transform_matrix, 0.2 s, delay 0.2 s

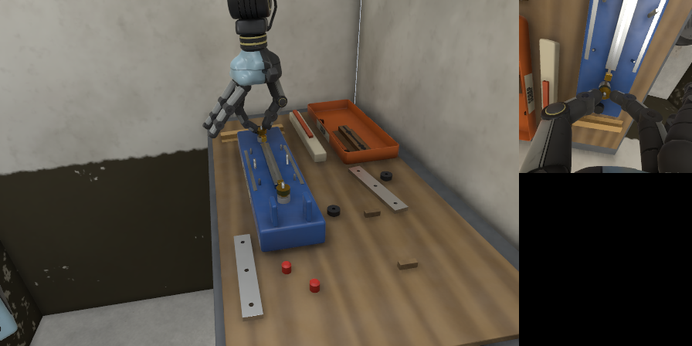R 752 120 117, 1 0 -100, -92 40 -1, 11, tips 0 -18 175, 30 124 157, 0 17 178, -30 122 159. Camera 196 -490 455, 57 65 -50, 72 -69 -7
matrix: -0.403 -0.915 0.008 0.752 -0.915 0.403 0.003 0.120 -0.007 -0.006 -1.000 0.117; gripper: 0.011; thumb: 0.000 -0.018 0.175; index: 0.030 0.124 0.157; middle: 0.000 0.017 0.178; ring: -0.030 0.122 0.159

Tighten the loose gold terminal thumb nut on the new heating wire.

matrix: -0.915 -0.403 0.007 0.753 -0.403 0.915 0.006 0.121 -0.009 0.003 -1.000 0.113; gripper: 0.012; ring: -0.030 0.125 0.157
